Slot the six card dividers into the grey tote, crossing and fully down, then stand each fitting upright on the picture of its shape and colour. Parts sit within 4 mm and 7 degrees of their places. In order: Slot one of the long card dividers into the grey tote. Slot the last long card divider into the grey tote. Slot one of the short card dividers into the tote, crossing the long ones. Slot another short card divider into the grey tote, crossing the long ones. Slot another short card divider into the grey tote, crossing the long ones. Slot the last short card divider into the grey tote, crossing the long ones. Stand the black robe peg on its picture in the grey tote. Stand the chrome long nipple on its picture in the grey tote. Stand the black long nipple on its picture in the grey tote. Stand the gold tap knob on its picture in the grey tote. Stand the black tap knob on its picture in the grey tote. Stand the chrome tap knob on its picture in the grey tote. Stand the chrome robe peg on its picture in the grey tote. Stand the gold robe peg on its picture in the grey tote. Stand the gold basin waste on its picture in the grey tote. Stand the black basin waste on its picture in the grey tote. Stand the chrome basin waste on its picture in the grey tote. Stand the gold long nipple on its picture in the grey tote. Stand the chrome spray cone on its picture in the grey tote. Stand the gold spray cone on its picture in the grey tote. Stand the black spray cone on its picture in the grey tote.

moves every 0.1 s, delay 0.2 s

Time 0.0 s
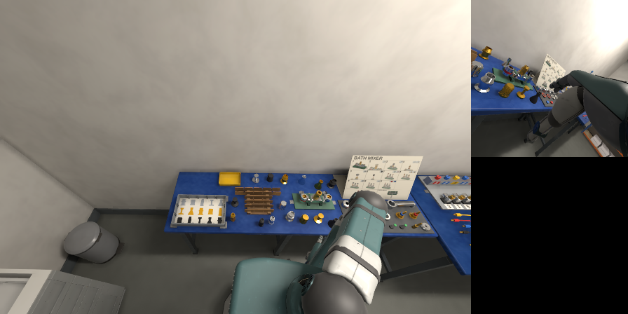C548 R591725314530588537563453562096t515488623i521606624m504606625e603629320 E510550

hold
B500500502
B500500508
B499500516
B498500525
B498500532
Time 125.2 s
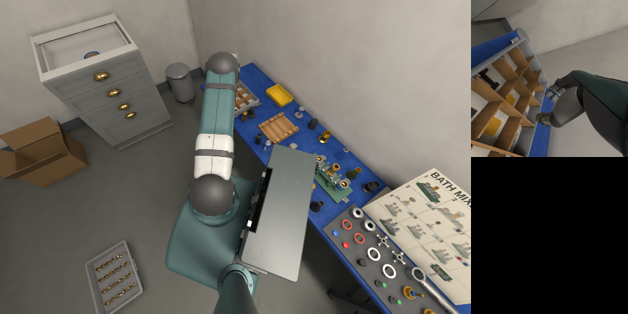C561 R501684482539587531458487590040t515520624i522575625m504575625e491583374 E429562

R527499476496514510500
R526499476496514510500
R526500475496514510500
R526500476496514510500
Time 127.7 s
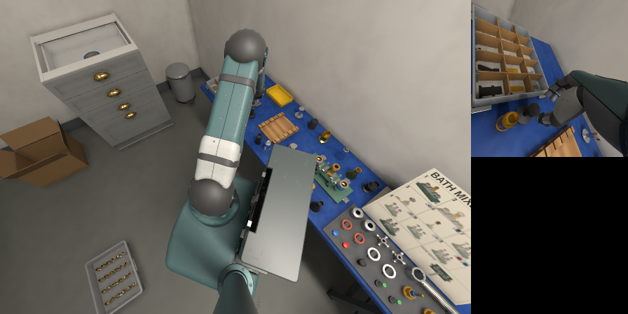C561 R525685441500600500529500596040t515520624i521575625m504575625e505563361 E429562

R499500500
hold
R499501500
R500506501
R500511501
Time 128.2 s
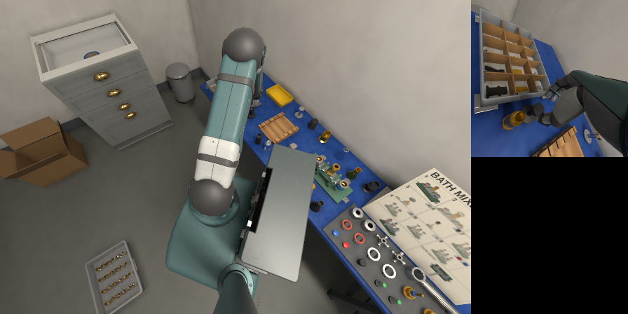C561 R523686440500600500528500596040t515520624i521575625m504575625e505562361 E429562

R500514501
R500514500500500500500
R500513499
R500511500
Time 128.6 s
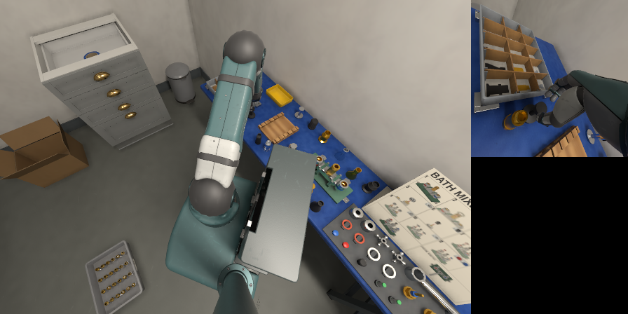C561 R523689441500600500528500596040t515520624i521575625m504575625e505565363 E429562

hold
hold
hold
hold
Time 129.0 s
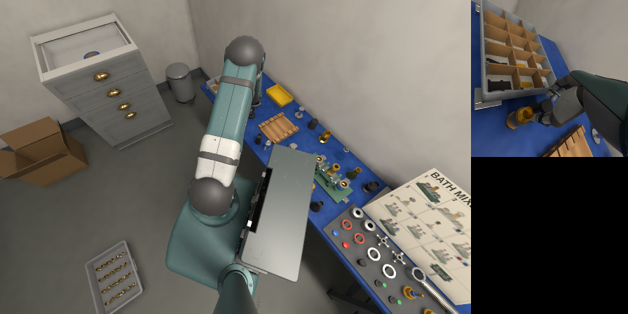C561 R523694441500600500528500596040t515520624i521575625m504575625e505568365 E429562

R500500500t500507500i500496500m500495500
hold
Rt500506500i500496500m500495500
Rt500505500i500496500m500495500
Rt500504500i500496500m500495500
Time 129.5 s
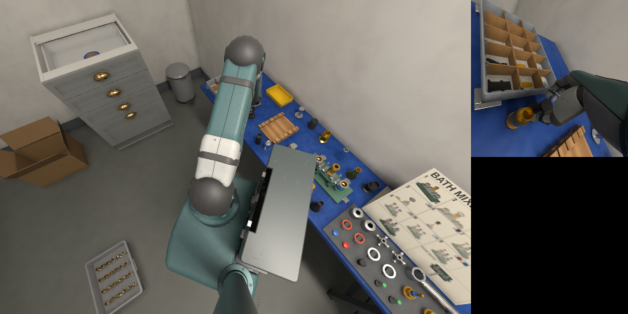C561 R523694441500600500528500596032t515524625i521572625m504571625e505568365 E429562

Rt500505500i500496500m500495500
Rt500499499i500496500m500500499
Rt500501499i499500500m500498499
Rt500508498i499498499m500496499
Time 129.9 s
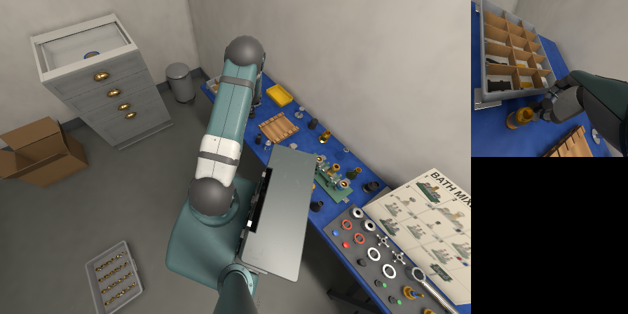C561 R523694441500600500528500596025t515527625i521568625m504567626e505568365 E429562

Rt501514497i499495499m500495499
R500498500i500494499
R500487500
R499473501t500511497m501495498
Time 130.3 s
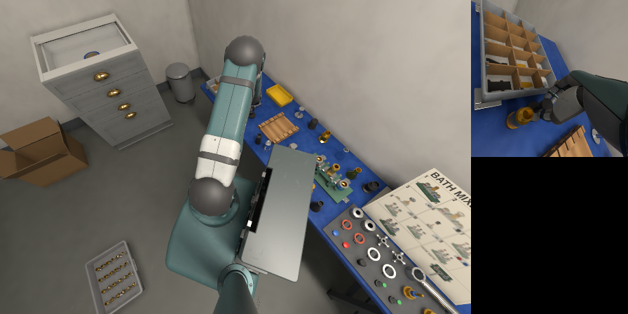C561 R523694441500600500528500596023t515529624i521567625m504566626e505568365 E429562

R494464504500499500500i500493498
R486462510500497500500
R473474520500494500500t501513497i499492498m500494498
R462489529499492500500t501515496
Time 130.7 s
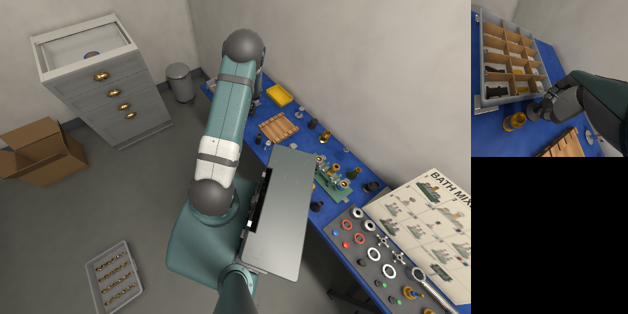C561 R522685442500600500527500596022t515529624i521567625m504567626e504562361 E429562

R456498533499491500500i499491498m500493498
R454500534500491500500
R454499533501492500500i500491497
R454499533501492500500
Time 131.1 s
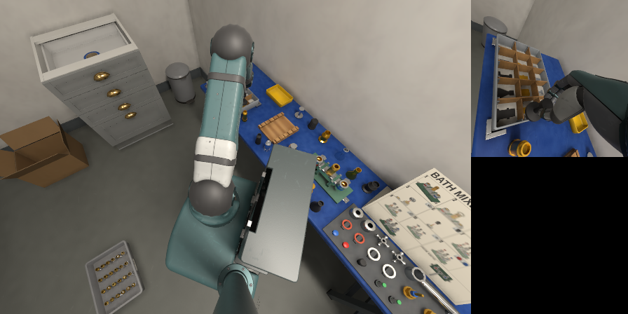C561 R511678451500600499518501598022t515529624i521566625m504566626e497562363 E429562

R457501532500493500500
R462502528500494500500
R472505520501496500500
R482507511501498500500
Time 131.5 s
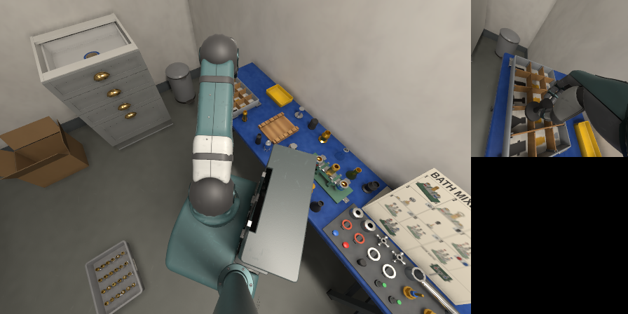C561 R490678467500600499505501600022t515529624i521566625m503566626e489570369 E429562

R492505505
hold
R499500500
R499500499500500500500
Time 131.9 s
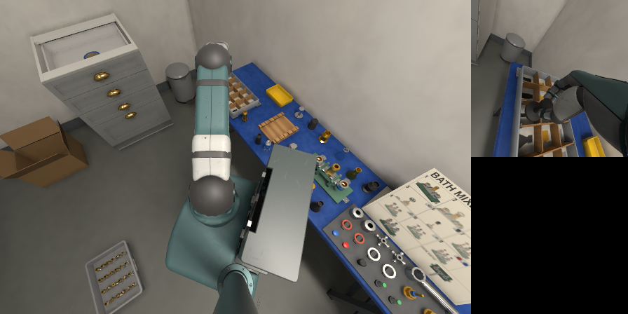C561 R482680473500600499501501600022t515529624i521566625m503566626e485577372 E429562

hold
R500503499501498499500
R499508499501497498500
R499515499500497498500
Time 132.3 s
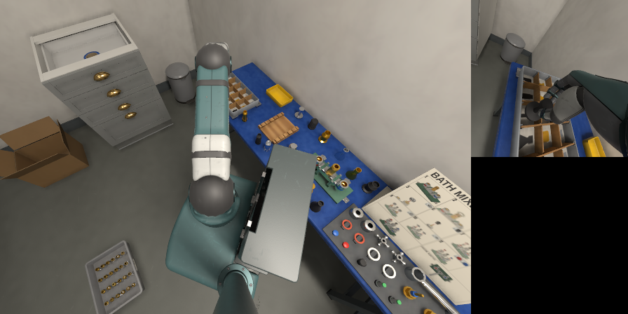C561 R482680473500600499501501600022t515529624i521566625m503566626e485577372 E429562

R499520499
R500521499
R500520500
R500515500
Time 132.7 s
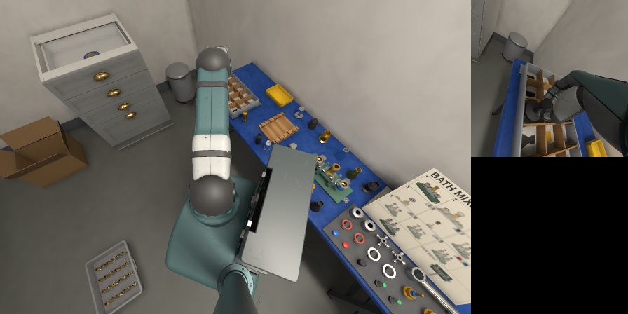C561 R482685472502600500497500600022t515529624i521566625m503566626e485580373 E429562

R500509500
R500504499
R500501500
R500501500
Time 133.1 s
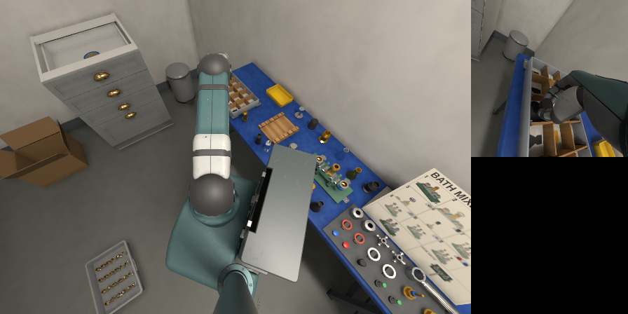C561 R481693472502600500497500600022t515529624i521566625m503566626e485585375 E429562

hold
Rt500512497i500494498m501495498
Rt500504499i500498499m500498499
Rt500499500i500501500m500501500
Rt500497500i500503500m500503500
Rt500495500i500505500m500505500
Rt500492500i500508501m500507500
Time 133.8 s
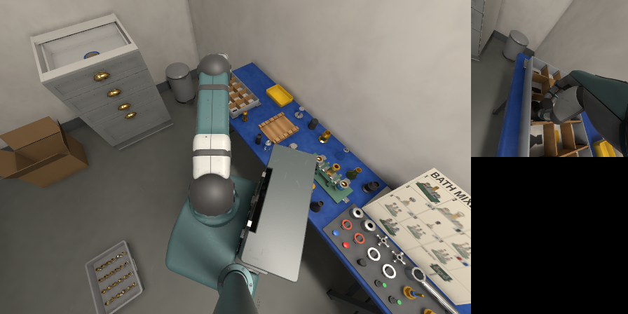C561 R481693472502600500497500600025t515528624i522567625m503567626e485585375 E429562

Rt500494500i500504501m500505500
Rm500502500
Rt500499500
hold
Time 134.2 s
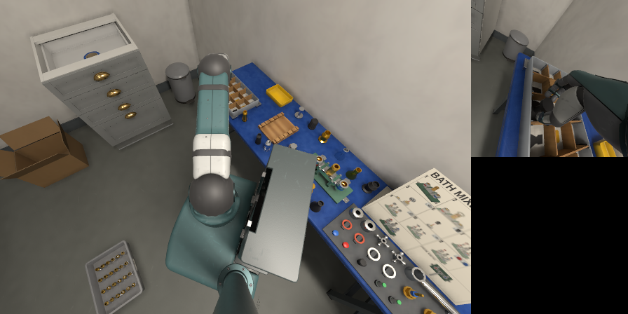C561 R481693472502600500497500600038t515520624i522574626m504574626e485585375 E429562

hold
R502488496500499499500
R506477490m501500500
R515475478501499498500
R523482466501498496500
R527490459501498495500
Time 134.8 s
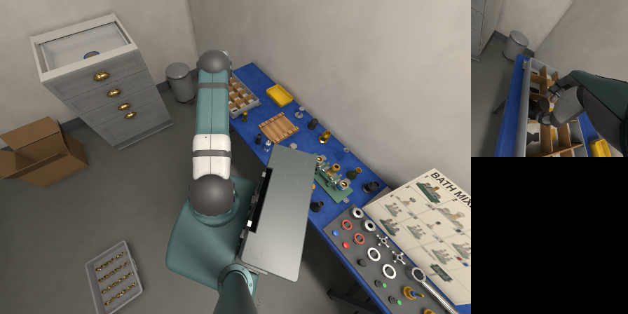C561 R483689470503600500496500600039t515520624i522573626m504574626e485580373 E429562

R529496456501498495500
R531500455501499495500
R531501455500499494500
R531500455500499494500
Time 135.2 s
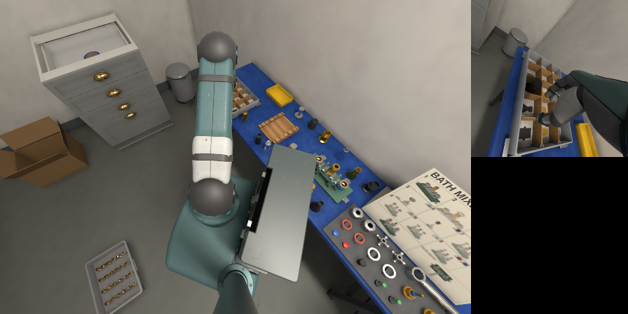C561 R493683454510599503494498600039t515520624i522573626m504574626e490565366 E429562

R531500455500500494500
R531500455500500494500
R531501455500501494500
R531501456500501494500
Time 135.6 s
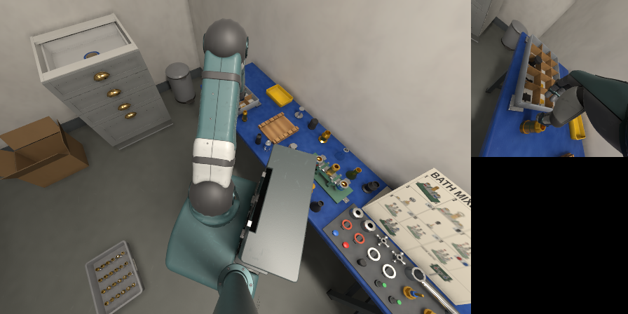C561 R506684435518598504493497600039t515520624i522573626m504574626e495556359 E429562

R531501455499502494500
R532500455499502494500
R532500455499503494500
R532500455499504494500
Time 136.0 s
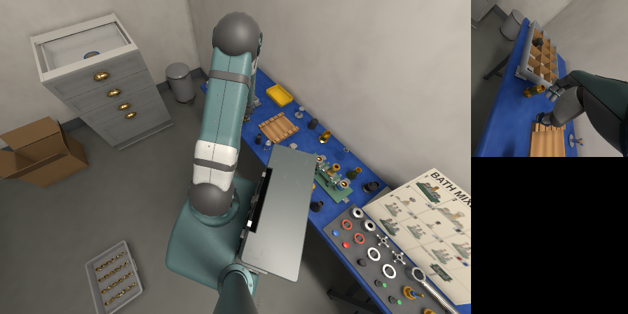C561 R518684416527596504494497600039t515520624i522573626m504574626e501551353 E429562

R531501456499504494500
R530501458499504494500
R527501462498504495500
R521500471498504496500
